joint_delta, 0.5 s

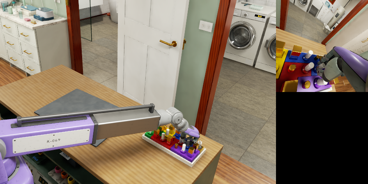R joints 11 81 261 -7 -44 12, 881 -170 71, 1 0 -100, 94 -34 1, 8, tips 15 35 122, 24 58 122, 6 58 123, -8 29 64, -17 31 56. Torso joints 702. Base. Camera 9 -794 982, 55 66 -52, 78 -62 5

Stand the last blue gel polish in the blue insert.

R500498500500502500492t501505499i500498500m500498499r500500499l501499501 B500500500
